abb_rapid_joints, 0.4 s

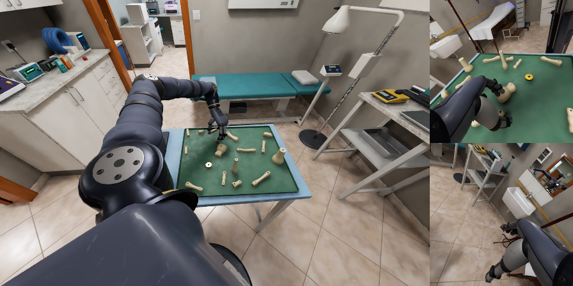R joints 40 124 -41 121 100 -45 23, 383 -492 285, 0 0 -100, 99 -17 0, 96, tips 15 -12 123, 21 106 124, 4 106 125, -13 107 122, -28 104 102. L joints 89 68 -114 63 138 -87 -92, 430 467 75, -32 -4 -95, -13 99 1, 53, tips 15 -12 124, 24 -80 125, 7 -81 125, -10 -40 66, -22 -39 60. Torso joints 720. Base. Head 51 48. Camera 100 61 590, 43 52 -74, 77 -63 0
T_ROB_R: MoveAbsJ [40.2,123.8,-41.3,121.0,100.2,-45.5,22.9], vmax, fine, tool0;
T_ROB_R: g_MoveTo 96.0;
T_ROB_R: Set_thumb [14.9,-12.1,123.1];
T_ROB_R: Set_index [21.1,105.7,124.2];
T_ROB_R: Set_middle [3.9,106.3,125.3];
T_ROB_R: Set_ring [-12.5,106.7,121.6];
T_ROB_R: Set_little [-28.2,104.4,102.2];
T_ROB_L: MoveAbsJ [88.8,68.0,-113.8,62.9,138.3,-87.2,-91.9], vmax, fine, tool0;
T_ROB_L: g_MoveTo 53.3;
T_ROB_L: Set_thumb [14.6,-12.4,124.4];
T_ROB_L: Set_index [23.8,-80.4,125.4];
T_ROB_L: Set_middle [6.8,-80.8,125.3];
T_ROB_L: Set_ring [-9.7,-40.3,66.0];
T_ROB_L: Set_little [-21.6,-39.2,59.6];
Set_torso [719.9];
Set_base [0.0,0.0,0.0];
Set_head [50.6,47.6];

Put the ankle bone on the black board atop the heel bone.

T_ROB_R: MoveAbsJ [40.2,123.8,-41.5,121.2,100.0,-45.3,23.1], vmax, fine, tool0;
T_ROB_R: Set_thumb [14.9,-12.0,123.1];
T_ROB_L: MoveAbsJ [87.1,63.7,-114.8,67.7,138.6,-83.1,-90.5], vmax, fine, tool0;
T_ROB_L: g_MoveTo 53.6;
T_ROB_L: Set_thumb [14.7,-11.8,124.4];
T_ROB_L: Set_index [23.8,-80.1,125.5];
T_ROB_L: Set_middle [6.8,-80.3,125.3];
T_ROB_L: Set_ring [-9.7,-40.4,66.0];
T_ROB_L: Set_little [-21.4,-39.1,59.3];
Set_torso [721.2];
Set_head [50.5,47.6];
